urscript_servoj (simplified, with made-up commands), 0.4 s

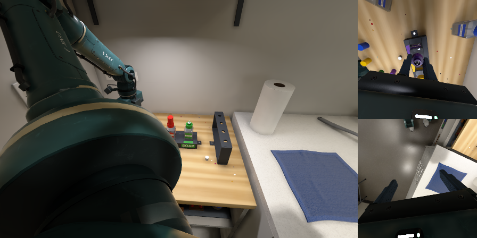R joints 123 33 -95 101 -60 97 -111, 401 -112 1240, 0 0 -100, 0 100 0, 110. L joints 15 127 -71 100 -47 43 83, 170 635 1001, 0 1 -100, 85 53 0, 29. Torso joints 478. Base. Head 60 38. Camera 72 75 1419, 40 68 -61, 87 -50 0
right: servoj([2.1463, 0.5770, -1.6582, 1.7644, -1.0528, 1.7001, -1.9388])
right: rq_move(0)
left: servoj([0.2583, 2.2136, -1.2346, 1.7369, -0.8251, 0.7451, 1.4560])
left: rq_move(188)
set_torso([0.478])
set_base([0.000, 0.000, 0.0000])
set_head([1.0465, 0.6584])

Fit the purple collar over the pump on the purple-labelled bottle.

right: servoj([2.1470, 0.5751, -1.6580, 1.7627, -1.0525, 1.7010, -1.9385])
left: servoj([0.4756, 2.1706, -1.3004, 1.7388, -1.0230, 0.8492, 0.5987])
left: rq_move(197)
